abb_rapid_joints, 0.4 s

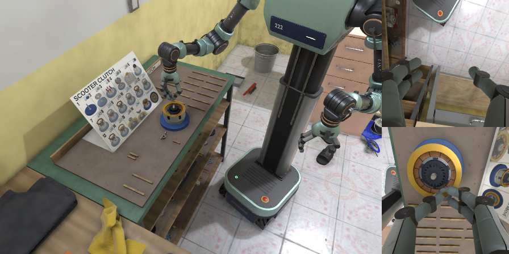R joints 9 26 100 26 -107 68, 457 -369 146, 0 -1 -100, 43 -90 1, 6, tips 0 -12 146, 12 11 147, -12 11 147. L joints -21 21 136 21 -112 -43, 289 277 159, 0 0 -100, -51 86 -1, 78, tips 0 48 145, 12 -47 147, -12 -47 147. Torso joints 891. Base. Camera 1072 423 940, -48 -51 -71, -72 69 -1
T_ROB_R: MoveAbsJ [9.2,25.7,99.5,26.2,-107.5,68.4], vmax, fine, tool0;
T_ROB_R: g_MoveTo 6.0;
T_ROB_R: Set_thumb [0.0,-12.0,145.6];
T_ROB_R: Set_index [11.5,10.9,147.1];
T_ROB_R: Set_middle [-11.5,11.2,147.3];
T_ROB_L: MoveAbsJ [-20.6,20.7,135.8,21.1,-112.1,-43.4], vmax, fine, tool0;
T_ROB_L: g_MoveTo 77.8;
T_ROB_L: Set_thumb [0.0,48.0,145.3];
T_ROB_L: Set_index [11.5,-47.0,146.7];
T_ROB_L: Set_middle [-11.5,-47.0,146.7];
Set_torso [890.9];
Set_base [0.0,0.0,0.0];

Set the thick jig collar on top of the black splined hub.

T_ROB_R: MoveAbsJ [12.0,19.2,98.2,19.5,-109.3,66.9], vmax, fine, tool0;
T_ROB_R: g_MoveTo 0.0;
T_ROB_R: Set_thumb [0.0,3.4,138.4];
T_ROB_R: Set_index [11.5,-2.2,141.6];
T_ROB_R: Set_middle [-11.5,-3.2,141.2];
T_ROB_L: g_MoveTo 78.5;
T_ROB_L: Set_thumb [0.0,47.8,145.3];
T_ROB_L: Set_index [11.5,-47.6,146.7];
T_ROB_L: Set_middle [-11.5,-47.8,146.7];
Set_base [-0.1,0.0,0.0];
